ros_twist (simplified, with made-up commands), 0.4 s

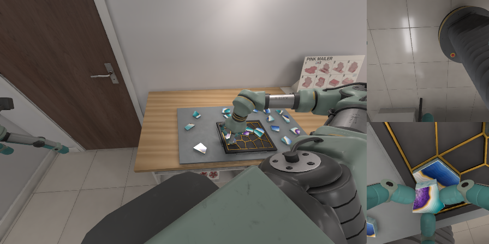R 301 -444 58, 0 0 -100, -98 -18 0, 29, tips 0 -24 132, 20 11 132, -18 11 132. L 394 220 316, 0 0 -100, 0 -100 0, 142, tips 0 82 147, 71 -41 147, -71 -41 147. Base. Head -31 48. Camera 92 -42 611, 57 -34 -75, -51 -86 0

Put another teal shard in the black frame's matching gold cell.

right_twist: {linear: {x: -0.053, y: -0.137, z: 0.002}, angular: {x: -0.02, y: 0.02, z: -1.87}}
right_gripper: {position: 0.014}
right_thumb: {thumb_x: 0.000, thumb_y: 0.003, thumb_z: -0.002}
right_index: {index_x: -0.003, index_y: 0.000, index_z: -0.003}
right_middle: {middle_x: 0.002, middle_y: -0.003, middle_z: -0.003}
left_twist: {linear: {x: 0.000, y: 0.000, z: 0.000}, angular: {x: 0.00, y: 0.00, z: 0.00}}
left_gripper: {position: 0.142}
left_thumb: {thumb_x: 0.000, thumb_y: 0.000, thumb_z: 0.000}
left_index: {index_x: 0.000, index_y: 0.000, index_z: 0.000}
left_middle: {middle_x: 0.000, middle_y: 0.000, middle_z: 0.000}
cmd_vel: {linear: {x: 0.000, y: 0.000}, angular: {z: 0.000}}
head: {pan: 0.00, tilt: 0.00}
